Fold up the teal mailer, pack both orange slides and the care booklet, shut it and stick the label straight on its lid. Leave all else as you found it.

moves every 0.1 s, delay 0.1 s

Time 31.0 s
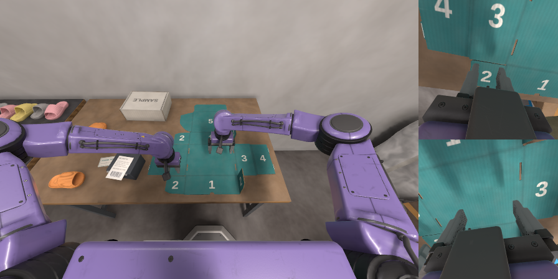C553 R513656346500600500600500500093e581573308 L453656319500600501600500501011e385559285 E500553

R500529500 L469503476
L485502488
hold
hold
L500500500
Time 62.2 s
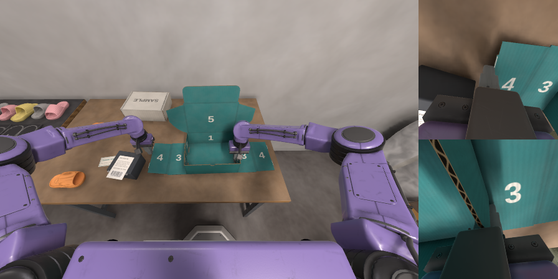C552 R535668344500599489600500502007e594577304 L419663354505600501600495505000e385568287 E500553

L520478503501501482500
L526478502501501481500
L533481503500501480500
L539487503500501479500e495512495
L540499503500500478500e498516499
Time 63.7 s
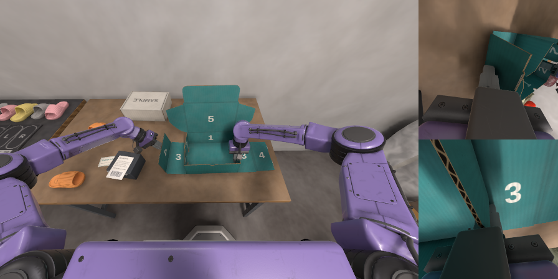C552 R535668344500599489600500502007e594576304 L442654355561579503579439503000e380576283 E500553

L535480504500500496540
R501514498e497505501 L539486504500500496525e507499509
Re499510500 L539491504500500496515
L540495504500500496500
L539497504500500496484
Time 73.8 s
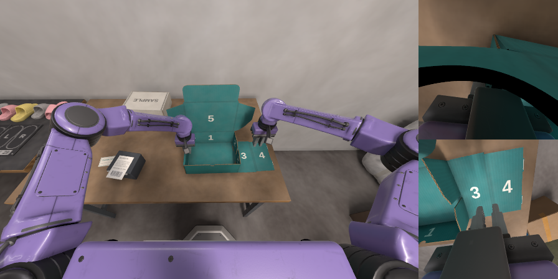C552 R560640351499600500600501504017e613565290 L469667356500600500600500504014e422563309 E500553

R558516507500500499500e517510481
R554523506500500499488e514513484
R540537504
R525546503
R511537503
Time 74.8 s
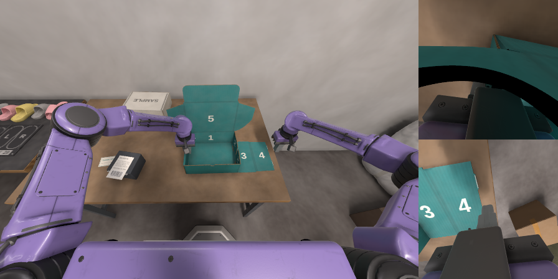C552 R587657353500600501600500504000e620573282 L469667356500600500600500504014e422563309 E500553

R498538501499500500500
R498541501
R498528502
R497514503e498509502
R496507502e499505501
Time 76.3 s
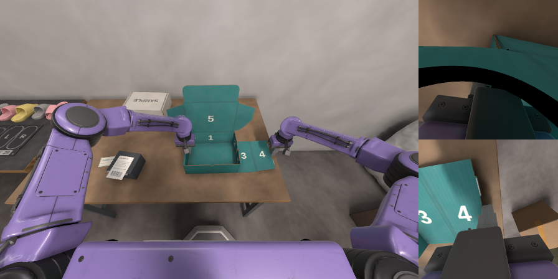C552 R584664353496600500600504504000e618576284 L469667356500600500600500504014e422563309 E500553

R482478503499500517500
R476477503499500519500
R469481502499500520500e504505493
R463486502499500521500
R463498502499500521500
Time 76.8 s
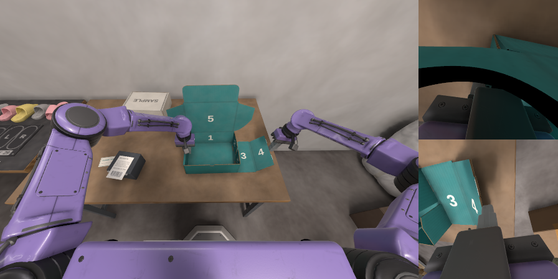C552 R575652353468595499595532503000e621576279 L469667356500600500600500504014e422563309 E500553

R467508502499500521500
R477519502499500517500
R486525502499500513500
R492528502499500509500
R495525502500500507500
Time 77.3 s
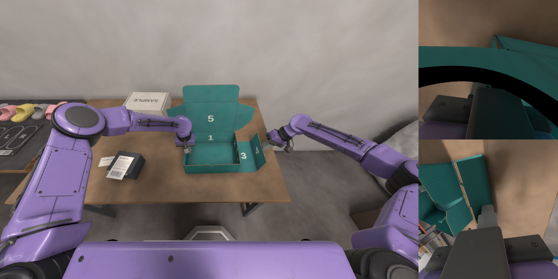C552 R565657352445583498583555503000e620581281 L469667356500600500600500504014e422563309 E500553

R495506502500500505500
R494485502500500504500
R487472502499500504500
R479471502499500504527
R471476502499500504500e500497500
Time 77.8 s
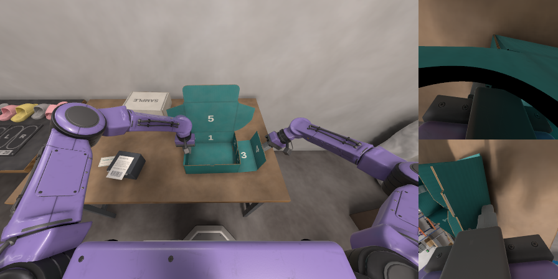C552 R562654352439579498579561503000e621580280 L469667356500600500600500504014e422563309 E500553

R466481502500500504540
R463488502499500504525
R461492501499499504514
R460495501499499504500
R461497501500500504485
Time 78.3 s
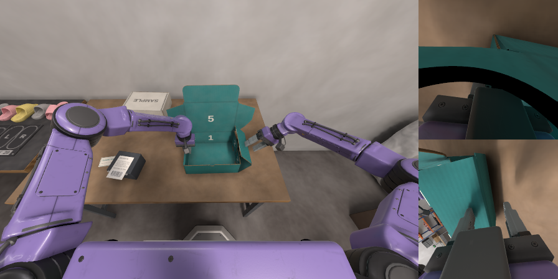C552 R548647352434575498575566502059e619580282 L469667356500600500600500504014e422563309 E500553

R464498501500500503500
R469498501499500502500
R479499502499499501500
R490500502
hold
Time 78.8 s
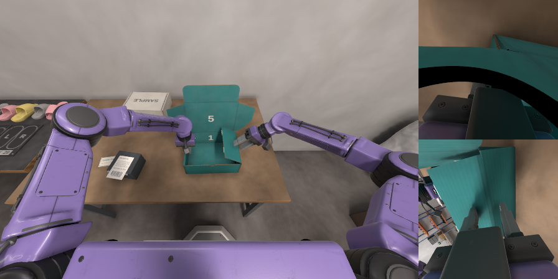C552 R533644351431572498572569502043e616580287 L469667356500600500600500504014e422563309 E500553

hold
hold
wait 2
R496505503500500493500e496497505
R493507504500500486500e489491513
R490511504500500480500e484485518
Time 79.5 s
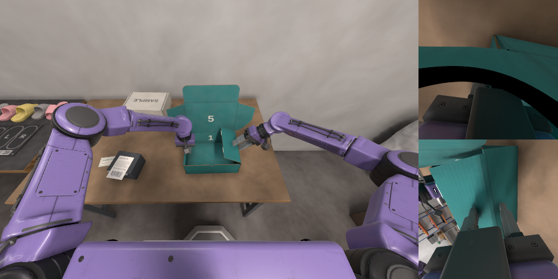C552 R532644351432573498573568503044e615579287 L469667356500600500600500504014e422563309 E500553

R491513504500500479508e481483520
R492516503500500479500e479485520
R493519503500500479507 Le500507501
R495520503500500479500
R497521503500500479504
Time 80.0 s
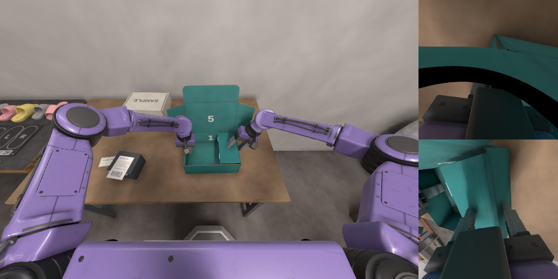C552 R529649351457590498590543503058e607573295 L469667356500600500600500504014e422563309 E500553

R499522503500500480500
R503524503500500480500
R506525504501500480500
R508525504501500482493
R510524503500500487500
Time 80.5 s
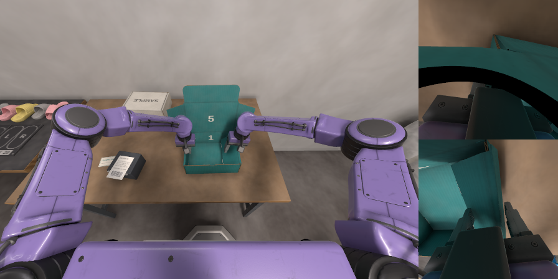C552 R529658351487599499599513503062e594568303 L469667356500600500600500504014e421564309 E500553

R512523503500500492488e492507504
R512517502
R510510503
hold
hold
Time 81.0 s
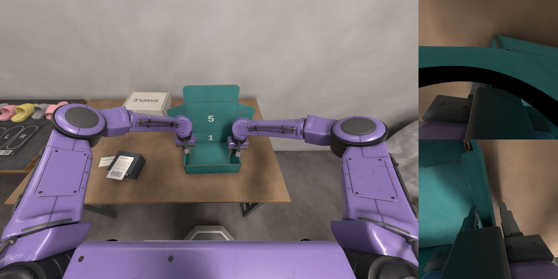C552 R533665352499600500600501503044e590570306 L469667356500600500600500504014e421564309 E500553

hold
R503504502499500499481
hold
hold
hold
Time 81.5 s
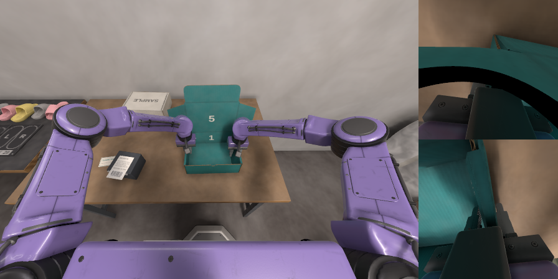C552 R533665351498600500600502503031e591570305 L470667356500600500600500504014e422564309 E500553

R505504502499500498490
R504504502499500498490
R504505502500500497490
R503507502500500497490
R503510502499500497490
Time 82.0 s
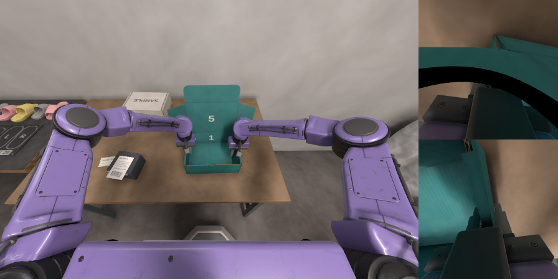C552 R533665352497600500600503503026e591570305 L470667356500600500600500504014e421564309 E500553

R503513502499500497490
R503515502
R502518502
R502520502
R502521502
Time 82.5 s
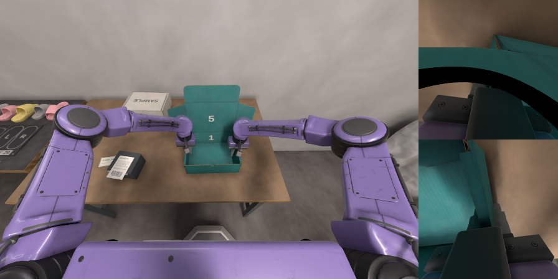C552 R533666352498600500600502503024e591570306 L470667357500600500600500504014e422564310 E500553

hold
hold
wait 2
R502514502
R502510502
R503506502
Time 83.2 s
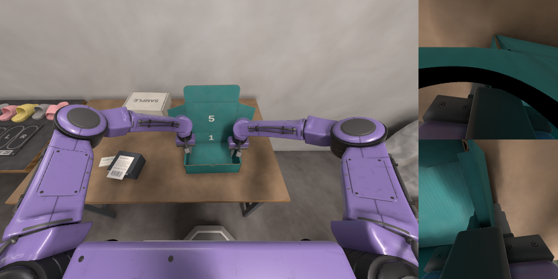C552 R533666352497600501600502503025e590570306 L470667357500600500600500504014e421564310 E500553

R503502502e498500501
R502501502e498501501
hold
hold
hold
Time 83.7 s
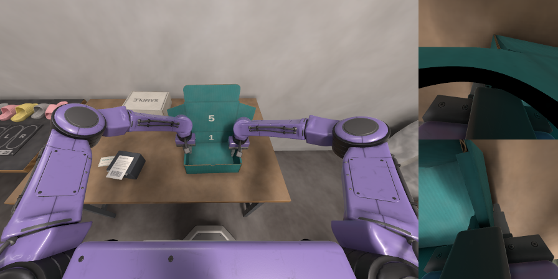C552 R534665352498600500600502503022e591570305 L470666356500600500600500504014e421563309 E500553

hold
R501502502499500498490
hold
R501503502
R500506502499500499490
R500508502
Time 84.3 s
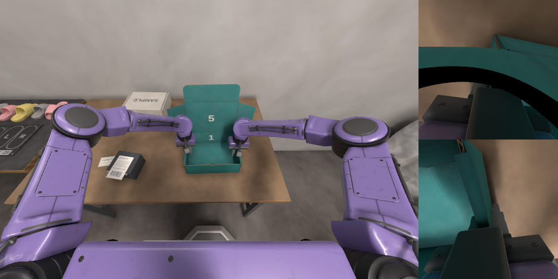C552 R534666352499600500600501503019e591570305 L470667356500600500600500504014e421563309 E500553

R500511502
R499514502
R499517502
R499520502
hold
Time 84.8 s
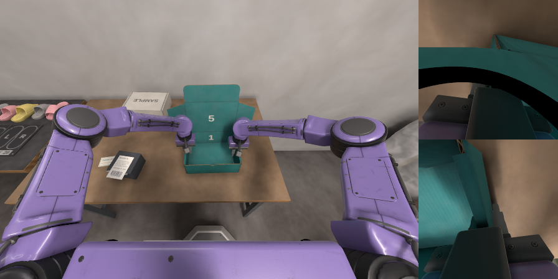C552 R534666353499600500600501503019e590570306 L470667357500600500600500504014e421564310 E500553

R499520502
L498512501
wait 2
R499515502
R499510502
R499505502
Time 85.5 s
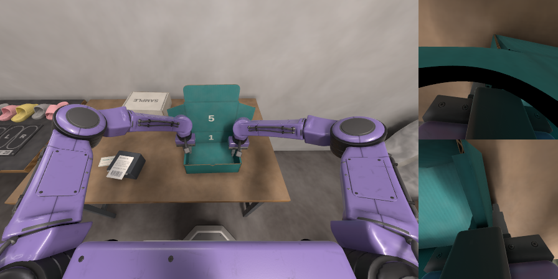C552 R534666352499600500600501503019e590570306 L470667357500600500600500504014e421564310 E500553

R499501501499500499504 L498512502
R499500502
R499500502500500499509
hold
R499501502500500499507
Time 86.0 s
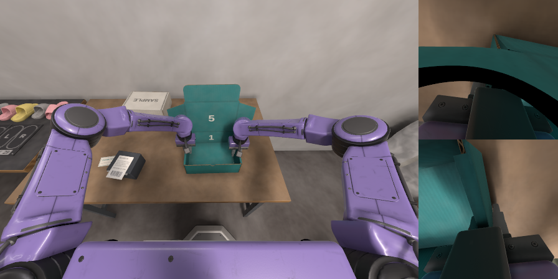C552 R534665352499600500600501503020e590569305 L470666356500600500600500504014e421563309 E500553

hold
R499502502500500499490
hold
hold
R499505502
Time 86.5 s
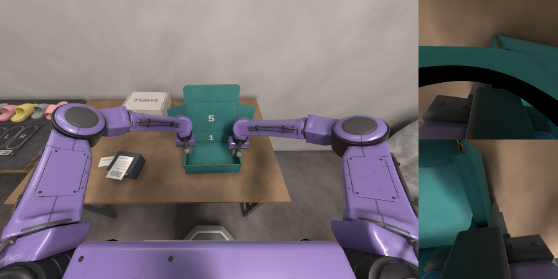C552 R534666352500600500600500503017e590569305 L470667356500600500600500504014e421563309 E500553

R499509502e499507501
R499512502
R499515502
R499519502
R499522502 L498512502
hold
